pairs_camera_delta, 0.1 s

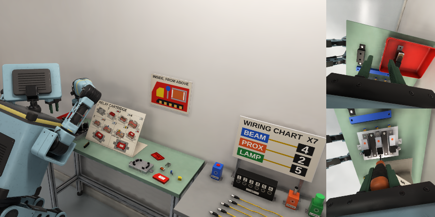R -590 34 1836, -5 91 40, 42 -35 84, 29. L -839 18 1968, -6 92 40, 50 -32 81, 40. Base. Camera 979, 6 -92 -40

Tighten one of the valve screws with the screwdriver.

R: position x=+0 y=+2 z=+2 rotation rx=-0.3 ry=+2.6 rz=+1.4 grip=-29 | L: position x=+0 y=+0 z=+0 rotation rx=-0.1 ry=+0.0 rz=+0.1 | base forward=+0 left=+0 turn_left=+0.0
